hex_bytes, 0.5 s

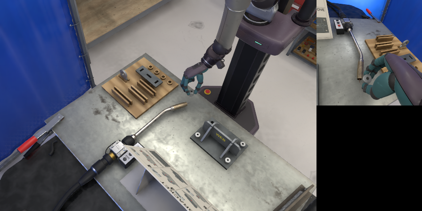R 180 974 742, 1 93 -38, -100 0 -5, 16, tips 15 31 124, 24 62 125, 6 62 125, -10 43 56, -22 42 51. Base. Camera 1072, 3 83 56, 100 -3 0

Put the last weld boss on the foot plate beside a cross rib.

B8A502AA18F37F4593FD3800800800800800800800800800800800800800800800800800800
